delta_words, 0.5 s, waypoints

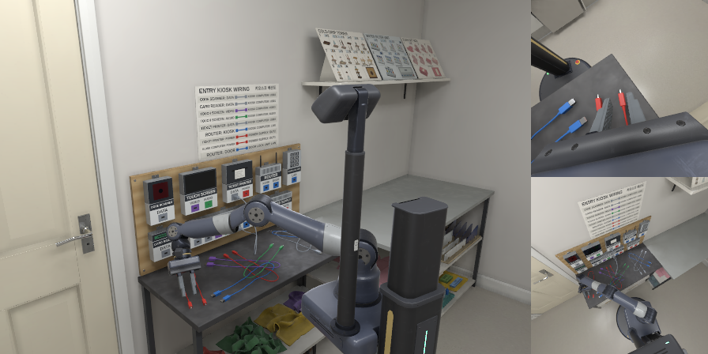R -279 768 1218, 23 82 -52, -91 -1 -42, 28. Base. Camera 820, 0 27 96, 100 0 0

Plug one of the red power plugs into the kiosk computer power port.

R right 2 down 36 near 7 cw 3 B500500500
